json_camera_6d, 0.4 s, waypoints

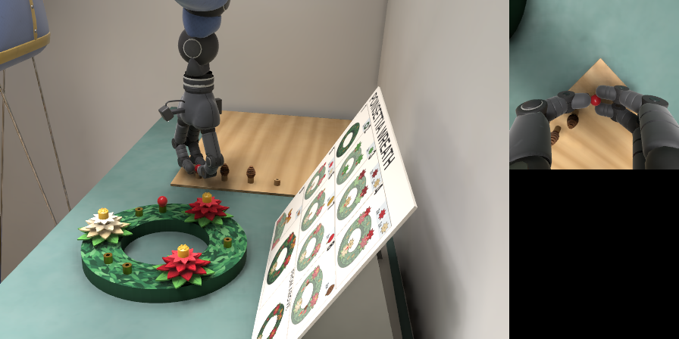R -116 6 1130, -4 92 40, -56 -35 75, 6, tips 0 -17 158, 15 12 160, -15 12 160. Base. Camera 476, 3 -92 -40
{"arm": {"position": [-0.116, 0.006, 1.130], "rotation": [-0.829, 0.194, -0.524, -0.558, -0.347, 0.754], "gripper": 0.006, "thumb": [0.000, -0.017, 0.158], "index": [0.015, 0.012, 0.160], "middle": [-0.015, 0.012, 0.160]}, "base": [0.000, 0.000, 0.000]}

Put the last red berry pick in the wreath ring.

{"arm": {"position": [-0.115, -0.011, 1.121], "rotation": [-0.827, 0.196, -0.528, -0.562, -0.347, 0.751], "gripper": 0.003, "thumb": [0.000, -0.016, 0.157], "index": [0.015, 0.011, 0.160], "middle": [-0.015, 0.011, 0.159]}, "base": [0.000, 0.000, 0.000]}
